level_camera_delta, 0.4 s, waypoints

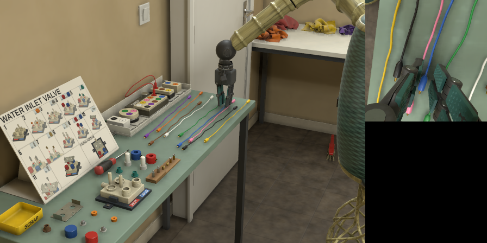R 181 876 2164, 1 100 -1, -89 1 46, 21. Base. Camera 906, 0 41 91, 100 0 0

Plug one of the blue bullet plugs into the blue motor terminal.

R500510500500500500500 B500500500
